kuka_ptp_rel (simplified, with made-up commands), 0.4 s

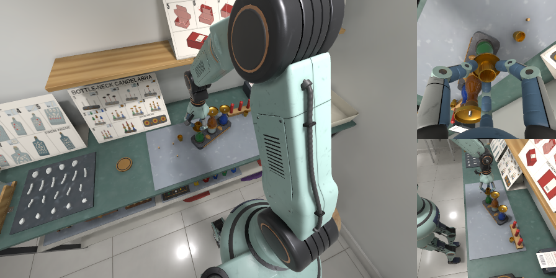R joints -8 25 107 1 39 -8, 478 75 175, 4 4 -100, 97 25 5, 35, tips 0 -26 147, 22 13 146, -22 13 146. Torso joints 306. Base. Head -20 57. Camera 36 186 746, 51 -19 -84, -35 -94 0

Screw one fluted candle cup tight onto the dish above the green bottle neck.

PTP_REL {A1 0.20, A2 -0.06, A3 0.19, A4 0.73, A5 -0.38, A6 -52.17}
GRIP(35.2)
